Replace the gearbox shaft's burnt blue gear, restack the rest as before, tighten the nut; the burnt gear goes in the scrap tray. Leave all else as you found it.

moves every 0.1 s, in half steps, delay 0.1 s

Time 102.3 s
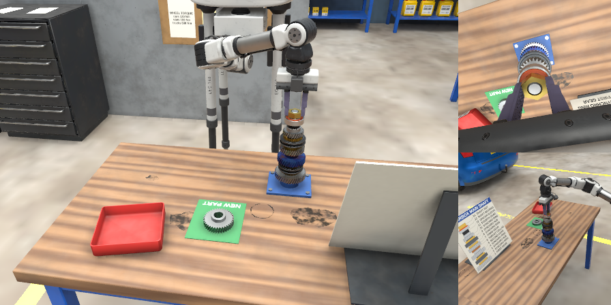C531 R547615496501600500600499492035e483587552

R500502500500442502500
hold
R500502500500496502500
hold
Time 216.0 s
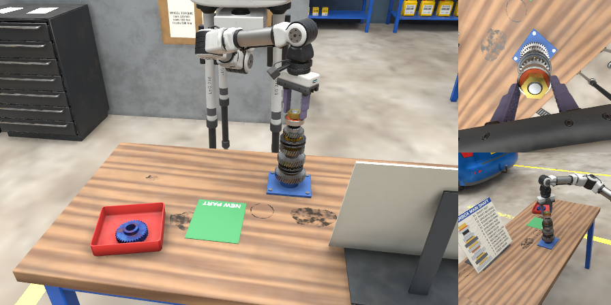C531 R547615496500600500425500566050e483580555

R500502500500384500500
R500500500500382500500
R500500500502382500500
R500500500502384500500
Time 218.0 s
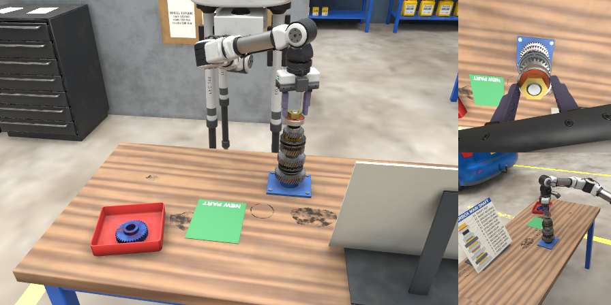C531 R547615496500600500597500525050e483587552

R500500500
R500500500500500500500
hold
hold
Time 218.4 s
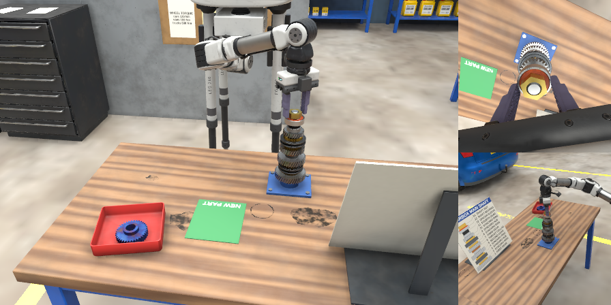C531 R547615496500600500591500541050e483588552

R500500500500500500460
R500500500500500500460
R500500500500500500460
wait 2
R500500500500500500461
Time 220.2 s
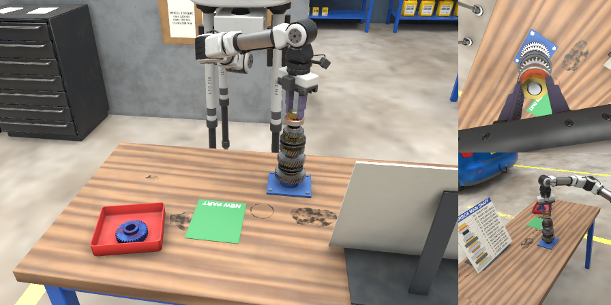C531 R547615496500600501550501413035e483583554

R500500500498616502500e500472514
R500500500498616502500
R500500500498618502500
R502500500498618502500e502492504
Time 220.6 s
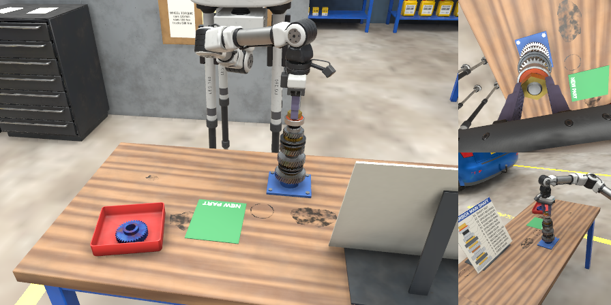C531 R547615496501600501470501405035e483578556

R500500500498618502500
R500500500498618502500e502494502
R500500500498618502500e500504498
R500500500498616502500
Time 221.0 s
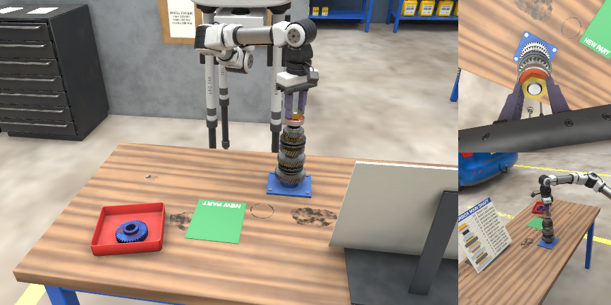C531 R547615496501600500409501458035e483576557

R502500500498616502500e502498500
R500500500500618502500e502502498
R500500500500618502500
R500500500500618502500e502500500
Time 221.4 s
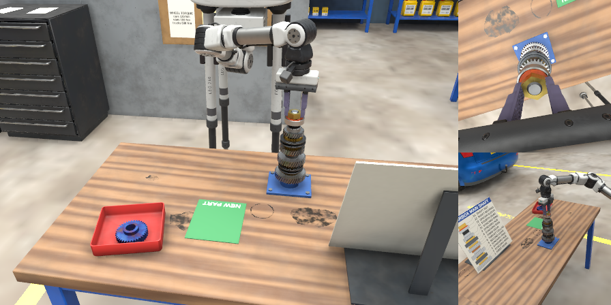C531 R547615496501600500408501539035e483577556

R500500500500618502500e502502498
R502500500500616502500
R502500500500612502500e504502498
R502500500500604502500
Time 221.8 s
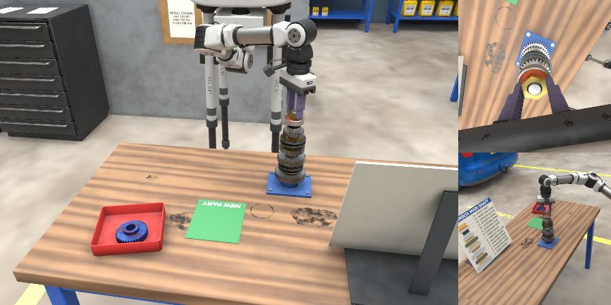C531 R547615496500600500466500594035e483576557

R500500500500578500500
R500500500500540500500
hold
hold
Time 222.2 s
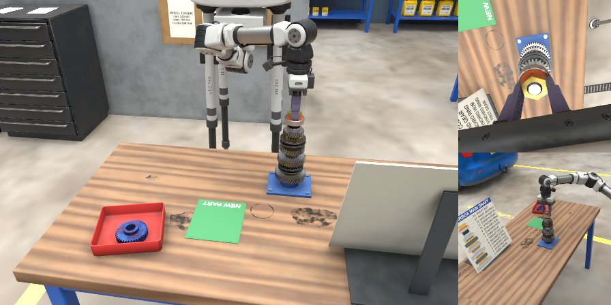C531 R547615496500600500510500599035e483576557

R502500500500498500515
hold
hold
hold
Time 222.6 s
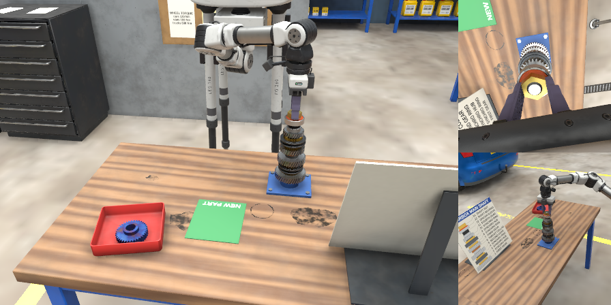C531 R547615496500600500510500600035e483576557

hold
hold
R498500500500494500500
R498500500500464502500
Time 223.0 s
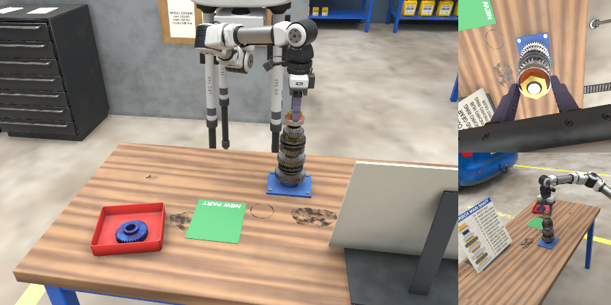C531 R547615496500600500509500600050e483576557

R500500500500428502500
R502500500502402500500
R500500500502390500500
R500500500500384500500e496528488
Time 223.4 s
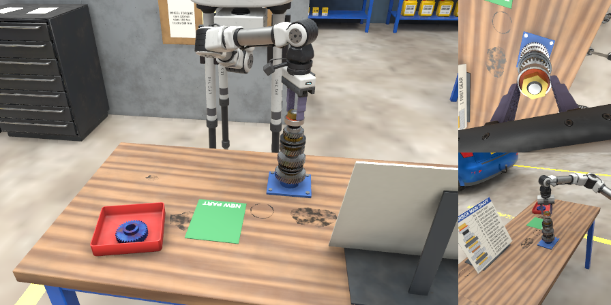C531 R547615496500600500458500591050e483578556

R500502500500382500500
R500502500500382500500
R500500500500384500500
R500500500500384500500
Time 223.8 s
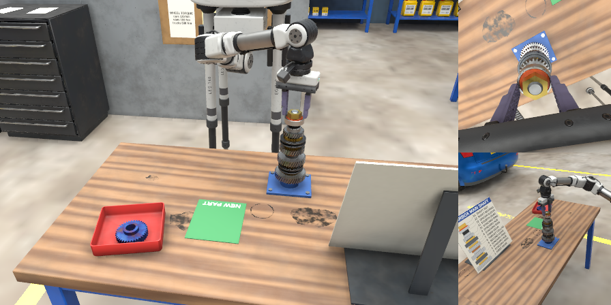C531 R547615496500600500405500530050e483583554

R500500500500382500500
R500500500502382500500
R500500500502382500500
R500500500500384500500
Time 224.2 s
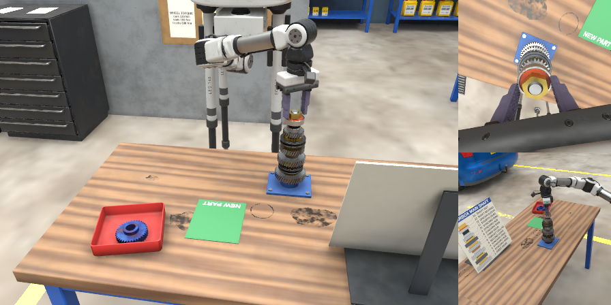C531 R547615496500600500414501450050e483586552

R500500500500382500500e498500502
R500500500500382500500
R500500500500384500500
R502500500500384500500
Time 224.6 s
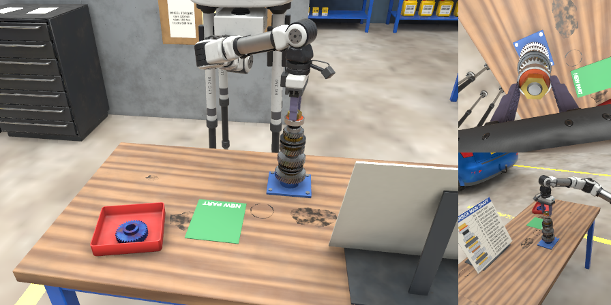C531 R547615496500600500479500402050e483587552

R500500500500382500500e498492504
R500500500502382500500
R498498500500384502500
R500502500500384500500
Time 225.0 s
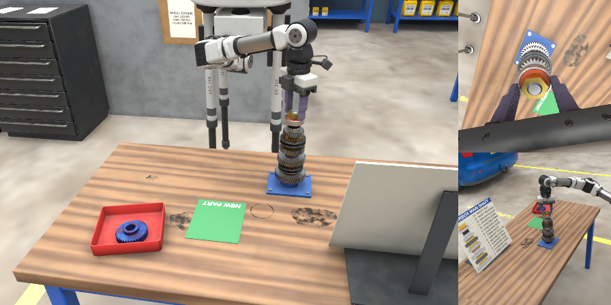C531 R547615496500600500558500419050e483587552

R500502500500382500500e500496500
R500500500502382500500e500486506
R500498500500384500500
R500500500500392500500
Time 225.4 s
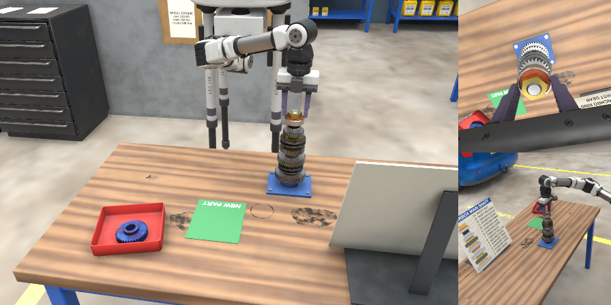C531 R547615496500600500599500488050e483587552

R500500500500406500500
R500500500502442502500
hold
R502500500500496500500
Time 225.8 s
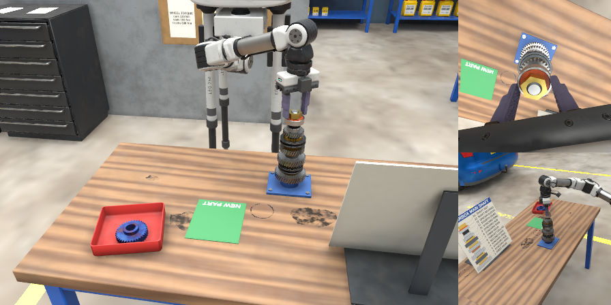C531 R547615496500600500591500541050e483588551

hold
hold
R500500500500502500460
R500500500500502500460
R500500500500500500460
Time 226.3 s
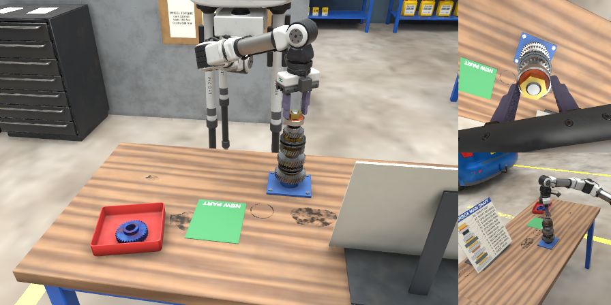C531 R547615496500600500591500541050e483588551

R500500500500500500460
R502500502500500500490
R502500502500500500490
R502500502500504500490
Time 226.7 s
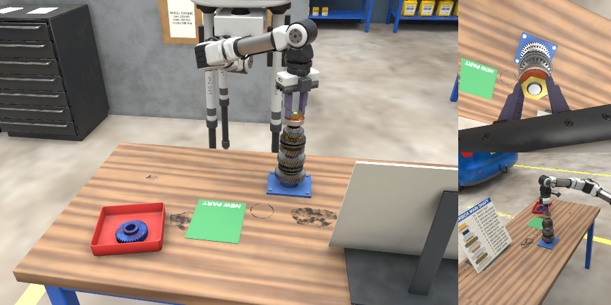C531 R547615496500600500591500541035e483588551

R502500502500530500500
R502500502500560500500
R502500502500590500500
R502500502500608500500
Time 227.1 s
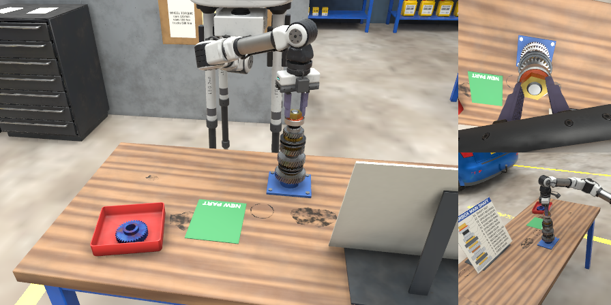C531 R547615496500600500599500514035e483587552

R502500502498616500500
R502500502498618500500
R502500502498618500500
R502500500498618500500
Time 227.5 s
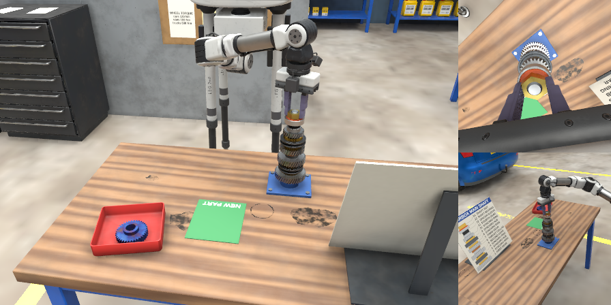C531 R547615496500600500578500438035e483585553

R502500500498618500500
R502500500498618500500
R502500500498618500500
R502500500498620502500
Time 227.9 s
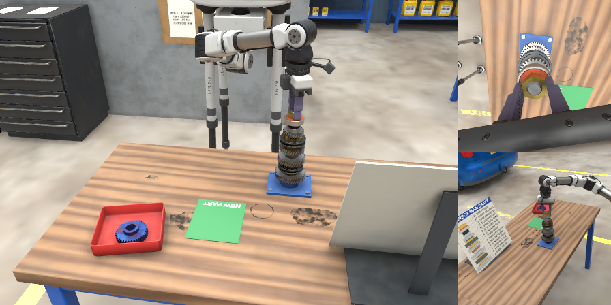C531 R547616496501600501508501400035e483581554

R502500500498620502500
R502500500498618502500
R502500500498618502500e502490504
R502500500498618502500
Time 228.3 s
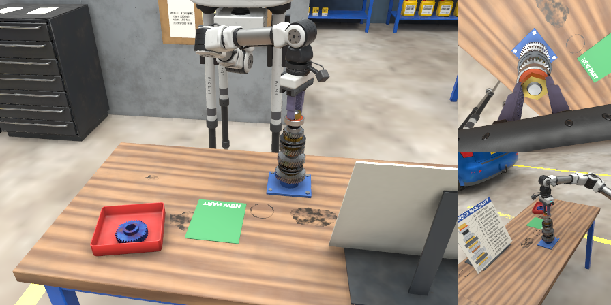C531 R547616496501600501431501427035e483578556

R502500500498618502500e502492504
R502500500498620502500e500500500
R502500500498620502500
R502500500498618502500e502500500
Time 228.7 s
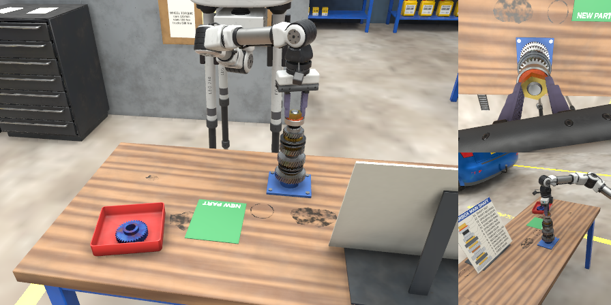C531 R547616496501600500400501502035e483577556

R500500500498618502500e502502498
R500500500500614502500
R500500500500602502500e504498500
R502500500500586502500e502508496
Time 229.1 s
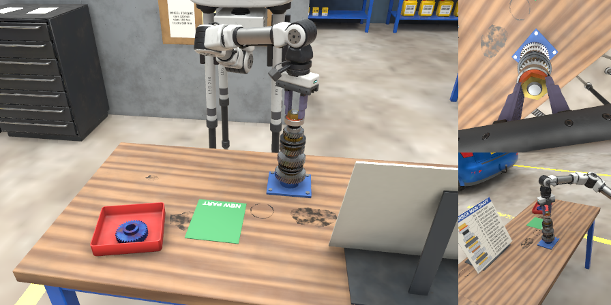C531 R547616496501600500433500574035e483577557

R500500500500572502500
R500500500500562502500
R500500500500552502500
R500500500500542502500
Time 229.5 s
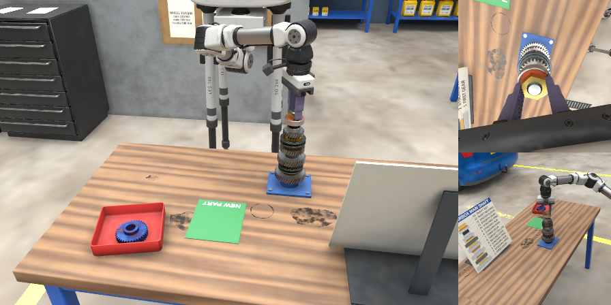C531 R547616496500600500476500597035e483577557

R500500500500534502500
R500500500500526502500
R500500500500516502500
hold
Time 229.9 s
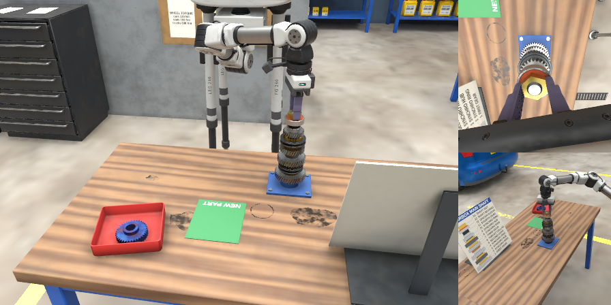C531 R547616496500600500493500600035e483575557

hold
R500500500500510500535
hold
hold
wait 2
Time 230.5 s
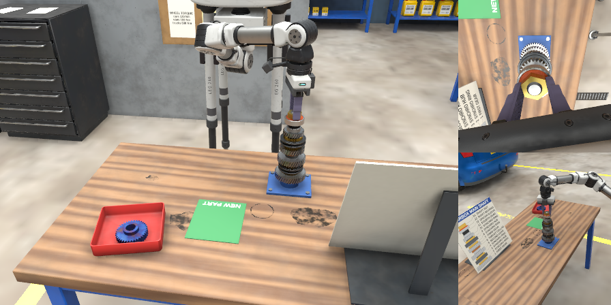C531 R547616496500600500495500600043e483575557

hold
R500496500
R500484500
R500466502
